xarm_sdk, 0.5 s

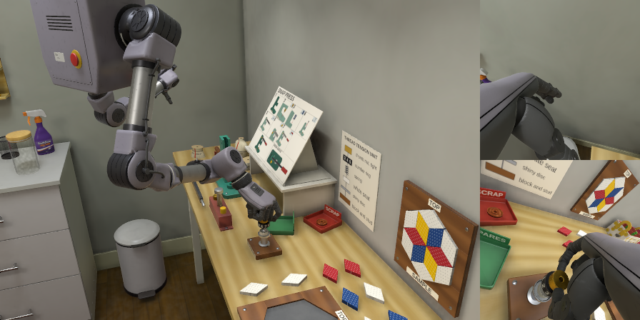R 222 -407 103, 1 1 -100, 25 -97 0, 12, tips 15 27 108, 22 63 109, 5 45 63, -12 43 55, -28 40 51. L 546 418 301, 38 6 -92, 2 -100 -5, 96, tips 15 12 123, 26 -105 124, 5 -106 125, -16 -106 122, -40 -102 103. Camera -637 -1060 779, 70 60 -40, 64 -77 -4
right.set_servo_cartesian([221.6, -406.8, 103.3, -179.8, -0.5, 14.6])
right.set_gripper_position(105)
right.move_thumb(15.1, 26.8, 108.0)
right.move_index(22.3, 62.6, 109.5)
right.move_middle(5.0, 44.8, 62.7)
right.move_ring(-11.8, 43.0, 55.4)
right.move_little(-27.8, 40.3, 50.9)
left.set_servo_cartesian([545.5, 418.1, 300.7, -176.7, -22.4, -0.3])
left.set_gripper_position(850)
left.move_thumb(15.0, 12.0, 123.1)
left.move_index(25.9, -105.4, 124.4)
left.move_middle(5.0, -106.2, 125.3)
left.move_ring(-16.1, -106.4, 121.7)
left.move_little(-39.7, -102.0, 103.2)

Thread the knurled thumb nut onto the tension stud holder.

right.set_servo_cartesian([220.2, -402.3, 102.3, -179.7, -0.2, -42.2])
right.set_gripper_position(0)
right.move_thumb(17.3, 39.7, 103.0)
right.move_index(21.3, 49.6, 103.2)
right.move_ring(-11.8, 43.1, 55.3)
right.move_little(-27.6, 40.4, 51.0)
left.set_servo_cartesian([545.7, 417.9, 300.7, -176.7, -22.4, -0.3])
